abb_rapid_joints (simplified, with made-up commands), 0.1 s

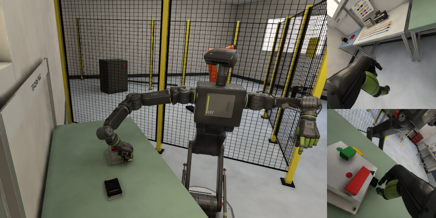R joints 69 72 -86 63 118 -99 -136, 350 -503 37, 0 1 -100, -56 83 1, 0, tips 15 35 125, 16 56 126, 7 43 74, -10 40 66, -21 39 59. L joints 90 99 -74 132 89 -67 20, 355 348 233, -1 0 -100, -96 27 1, 36, tips 15 -12 124, 15 -82 126, 7 -43 74, -10 -40 66, -22 -39 60. Torso joints 422. Base. Camera 1249 -199 680, -94 -11 -33, -14 99 5
T_ROB_R: MoveAbsJ [68.9,72.1,-86.3,62.6,118.3,-99.4,-135.9], v10, fine, tool0;
T_ROB_R: g_MoveTo 0.1;
T_ROB_R: Set_thumb [14.8,34.6,124.6];
T_ROB_R: Set_index [15.9,56.3,125.9];
T_ROB_R: Set_middle [6.7,43.1,74.2];
T_ROB_R: Set_ring [-9.8,40.2,65.7];
T_ROB_R: Set_little [-21.1,39.4,59.3];
T_ROB_L: MoveAbsJ [89.7,98.5,-73.7,131.6,89.0,-67.1,20.0], v10, fine, tool0;
T_ROB_L: g_MoveTo 35.5;
T_ROB_L: Set_thumb [15.0,-12.0,124.1];
T_ROB_L: Set_index [15.3,-81.7,125.5];
T_ROB_L: Set_middle [6.6,-43.3,73.8];
T_ROB_L: Set_ring [-10.1,-40.5,65.6];
T_ROB_L: Set_little [-21.7,-39.3,59.7];
Set_torso [421.6];
Set_base [0.0,0.0,0.0];

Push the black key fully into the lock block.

T_ROB_R: Set_thumb [15.8,39.6,122.6];
T_ROB_R: Set_index [17.0,51.3,123.9];
T_ROB_R: Set_middle [6.6,43.1,74.4];
T_ROB_R: Set_ring [-9.9,40.3,65.3];
T_ROB_R: Set_little [-21.3,39.6,58.7];
T_ROB_L: g_MoveTo 36.0;
T_ROB_L: Set_thumb [15.0,-11.9,124.1];
T_ROB_L: Set_index [15.3,-82.6,125.3];
T_ROB_L: Set_middle [6.6,-43.3,73.9];
T_ROB_L: Set_ring [-10.1,-40.6,65.7];
T_ROB_L: Set_little [-21.2,-39.4,59.1];
